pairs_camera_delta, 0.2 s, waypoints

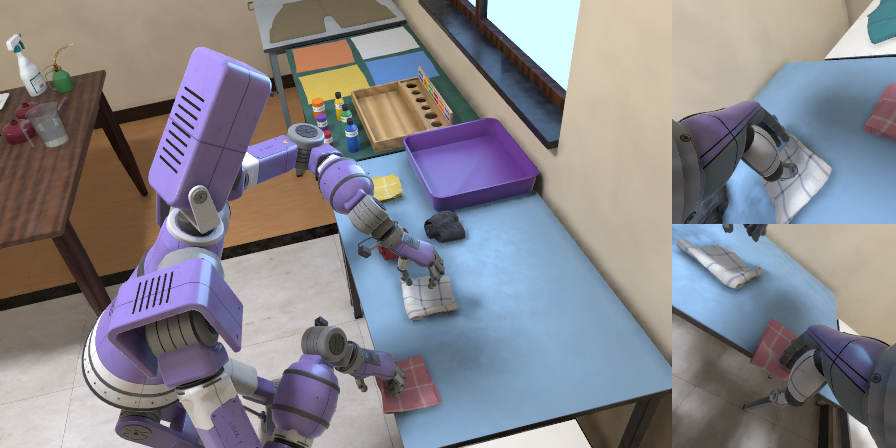R 91 354 1244, 7 75 65, 98 -16 8, 44, tips 15 18 125, 21 77 126, 4 77 126, -13 77 122. L 200 138 1343, 16 74 65, -96 -3 28, 37, tips 15 -21 125, 21 -72 125, 4 -73 125, -13 -73 121. Base. Camera 1876, -13 -74 -66

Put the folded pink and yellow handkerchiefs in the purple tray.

R: position x=+2 y=+3 z=+2 rotation rx=+1.5 ry=+5.4 rz=-6.4 grip=+1 thumb thumb_x=+0 thumb_y=+0 thumb_z=+0 index index_x=+0 index_y=-1 index_z=+0 middle middle_x=-1 middle_y=+0 middle_z=+0 ring ring_x=+0 ring_y=+0 ring_z=+0 | L: position x=+0 y=+0 z=+0 grip=-1 thumb thumb_x=+0 thumb_y=-1 thumb_z=+0 index index_x=+0 index_y=+0 index_z=+0 middle middle_x=+0 middle_y=-1 middle_z=+0 ring ring_x=+0 ring_y=+0 ring_z=+0 | base forward=+0 left=+0 turn_left=+0.0
